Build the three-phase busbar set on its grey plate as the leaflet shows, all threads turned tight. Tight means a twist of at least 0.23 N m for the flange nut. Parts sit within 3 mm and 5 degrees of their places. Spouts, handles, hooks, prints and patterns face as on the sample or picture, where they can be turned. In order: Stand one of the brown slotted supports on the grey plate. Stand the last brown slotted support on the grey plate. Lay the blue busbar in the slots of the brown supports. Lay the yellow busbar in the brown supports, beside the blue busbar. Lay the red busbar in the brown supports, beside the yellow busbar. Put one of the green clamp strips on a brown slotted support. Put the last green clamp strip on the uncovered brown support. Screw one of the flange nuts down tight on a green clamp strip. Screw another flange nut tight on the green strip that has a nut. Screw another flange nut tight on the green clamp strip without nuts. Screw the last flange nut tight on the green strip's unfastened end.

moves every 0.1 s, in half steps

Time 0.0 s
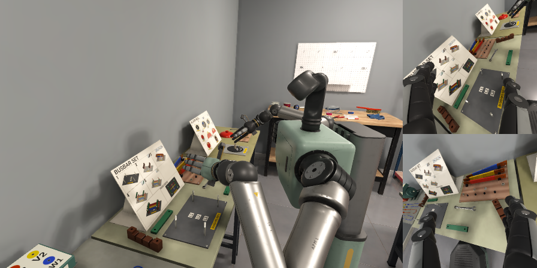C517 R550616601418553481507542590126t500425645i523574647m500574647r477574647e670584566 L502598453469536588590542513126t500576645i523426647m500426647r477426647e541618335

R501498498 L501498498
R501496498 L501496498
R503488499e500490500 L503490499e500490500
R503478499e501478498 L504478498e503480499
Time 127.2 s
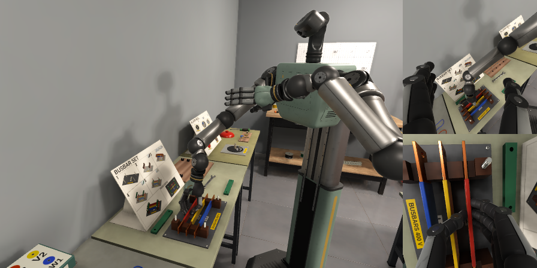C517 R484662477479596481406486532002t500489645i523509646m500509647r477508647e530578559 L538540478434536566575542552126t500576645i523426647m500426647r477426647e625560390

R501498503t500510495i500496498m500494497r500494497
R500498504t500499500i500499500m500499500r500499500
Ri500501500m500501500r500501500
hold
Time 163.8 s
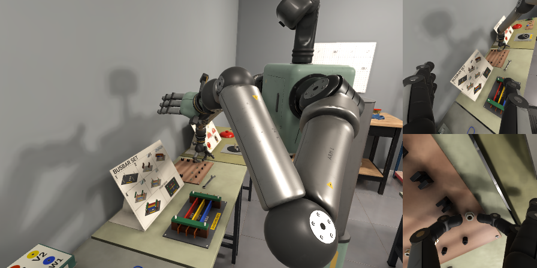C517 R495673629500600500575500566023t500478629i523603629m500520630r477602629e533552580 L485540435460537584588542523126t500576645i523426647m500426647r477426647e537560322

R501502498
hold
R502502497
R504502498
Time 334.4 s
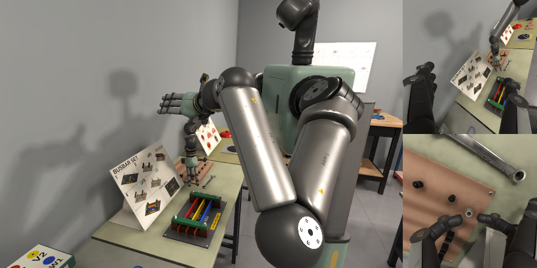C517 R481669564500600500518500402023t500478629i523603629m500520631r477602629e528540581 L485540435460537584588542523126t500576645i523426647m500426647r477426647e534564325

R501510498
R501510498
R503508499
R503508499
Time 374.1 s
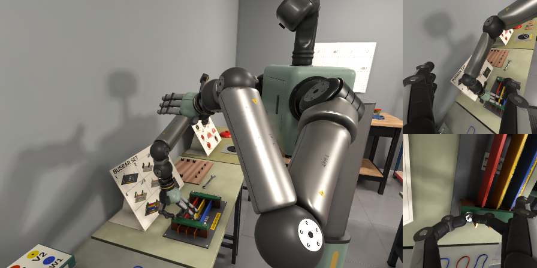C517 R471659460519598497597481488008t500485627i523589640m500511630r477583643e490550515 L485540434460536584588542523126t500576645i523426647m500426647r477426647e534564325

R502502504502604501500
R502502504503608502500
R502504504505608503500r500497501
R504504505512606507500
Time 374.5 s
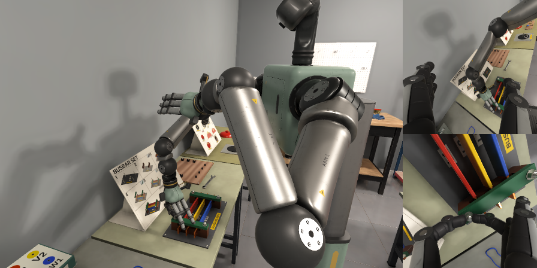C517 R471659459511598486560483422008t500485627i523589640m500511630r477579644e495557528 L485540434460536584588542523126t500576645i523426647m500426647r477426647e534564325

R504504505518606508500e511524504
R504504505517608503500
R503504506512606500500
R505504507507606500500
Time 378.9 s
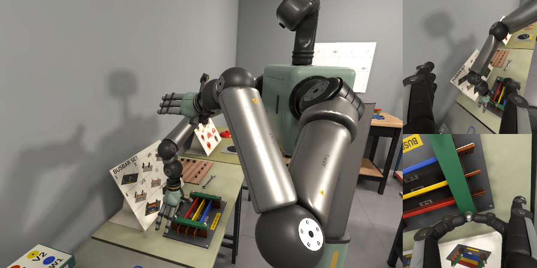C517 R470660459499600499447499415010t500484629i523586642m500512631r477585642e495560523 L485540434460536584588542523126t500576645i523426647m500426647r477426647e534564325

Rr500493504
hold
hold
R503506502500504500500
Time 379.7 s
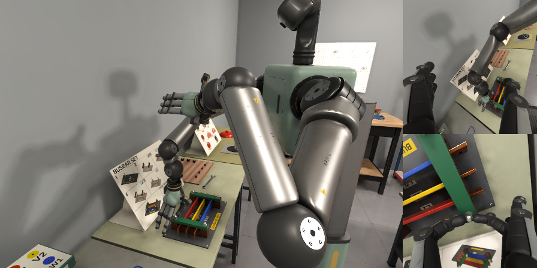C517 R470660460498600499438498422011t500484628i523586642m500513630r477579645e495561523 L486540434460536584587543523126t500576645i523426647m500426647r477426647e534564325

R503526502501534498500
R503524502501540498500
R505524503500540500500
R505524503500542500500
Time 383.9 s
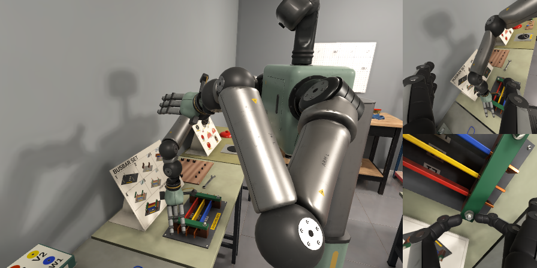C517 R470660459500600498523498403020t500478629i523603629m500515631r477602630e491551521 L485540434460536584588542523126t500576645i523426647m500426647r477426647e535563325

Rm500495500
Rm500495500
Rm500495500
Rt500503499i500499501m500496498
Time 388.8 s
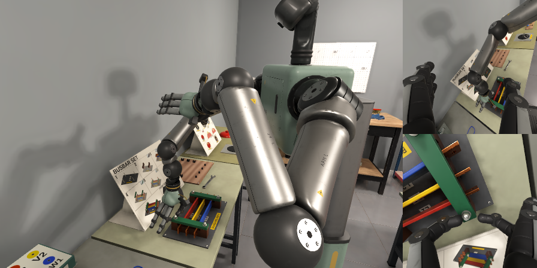C517 R469660459499600498435498424028t500475629i523598633m500521630r477600631e494559523 L485540434460536584588542523126t500576645i523426647m500426647r477426647e535563324

R495498501t500496502i500502498
Rt500505499i500505496m500499500
Rt500508498
Rt500508498
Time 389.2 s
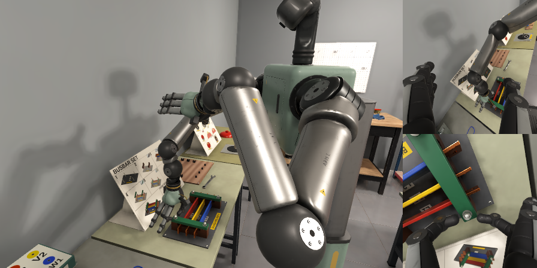C517 R469660459498600498435497424028t500473630i523599632m500520630r477602629e495559523 L485540434460536584588542523126t500576645i523426647m500426647r477426647e535563325

hold
Rt500506499
Rt500506499
R502498501t500506499
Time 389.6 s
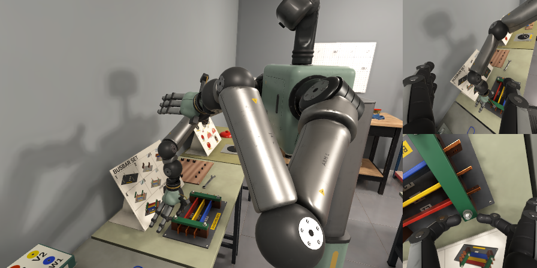C517 R469660460498600498435498424025t500476630i523602630m500519630r477602629e494559523 L485540435460536584588542523126t500576645i523426647m500426647r477426647e535563325

Rt500506498
Rt500506498
hold
Rt500503497m500503500
Rt500501497m500504500
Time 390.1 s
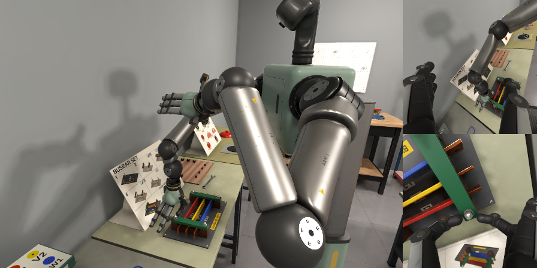C517 R469660460498600498435498424025t500478630i523602630m500520630r477602629e495559523 L485540435460537584588542523126t500576645i523426647m500426647r477426647e535563325

hold
Rt500501498
Rt500501498
hold
hold
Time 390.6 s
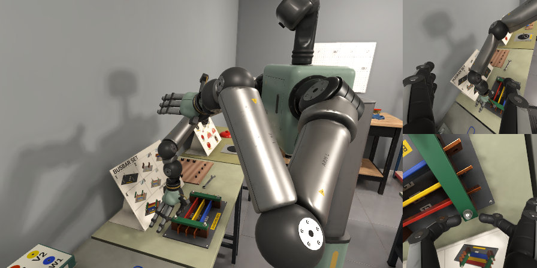C517 R469660460498600498435497424029t500476628i523602630m500523630r477602629e494559523 L485540434460536584588542523126t500576645i523426647m500426647r477426647e535563325

Rt500500499
Rt500499501
R503496502t500498502
R508476502501500498500
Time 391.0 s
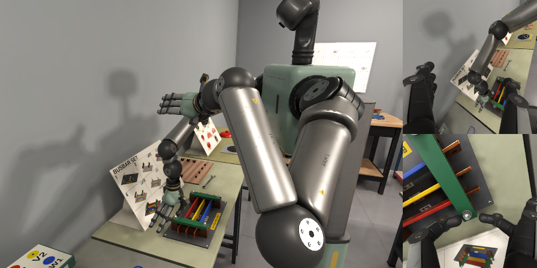C517 R469660459498600498435497424029t500477628i523602630m500523630r477602629e494559523 L485540434460536584588542523126t500576645i523426647m500426647r477426647e535563325

R511452502t500497501m500502500
R514430504t500494500m500505500e483446513
R518418508t500491500m500508500e477418517
R527412513t500489505m500511505e481412521
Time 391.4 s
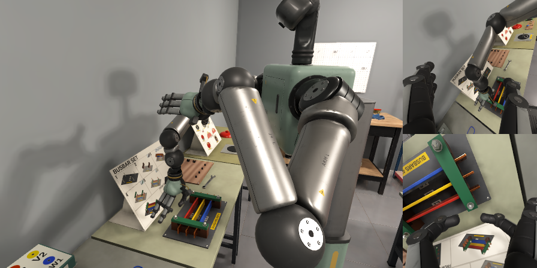C517 R471646460498600498435498424037t500472629i523602630m500527630r477602629e491548526 L485540434460536584588542523126t500576645i523426647m500426647r477426647e535563325

R539418520t500488509m500512509e490422526
R543434522t500488513m500509512e495430525
R542452524t500491511m500508511e499446522
R534470517e502472517
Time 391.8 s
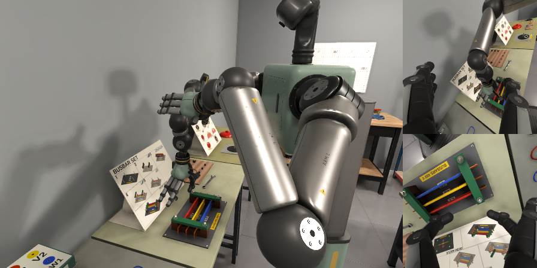C517 R480632464498600498435498424064t500458640i523602630m500540642r477602629e490533532 L485540434460536584588542523126t500576645i523426647m500426647r477426647e535563325

R525482512e503486515
R512492507
hold
R502498501
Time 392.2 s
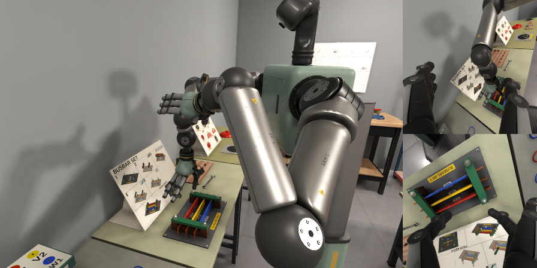C517 R483630466499600499435498424069t500455644i523602630m500543646r477602629e490531534 L485540434460536584588542523126t500576645i523426647m500426647r477426647e534564325

Rt500500499
hold
hold
hold
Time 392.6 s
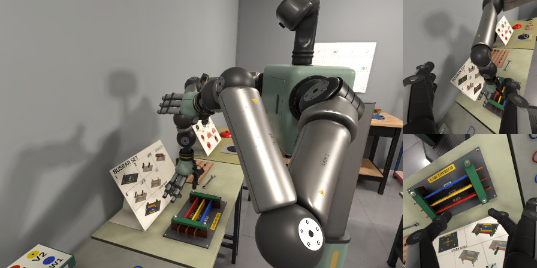C517 R483630466499600499435498424069t500456643i523602630m500543646r477602629e490531534 L485540434460536584588542523126t500576645i523426647m500426647r477426647e534563325

hold
hold
hold
hold
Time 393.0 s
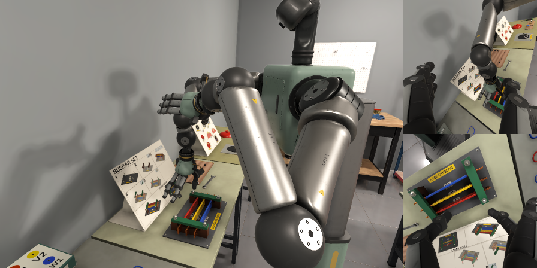C517 R483630466499600499435498424069t500456643i523602630m500543646r477602629e490531534 L485540434460536584588542523126t500576645i523426647m500426647r477426647e534563325

done
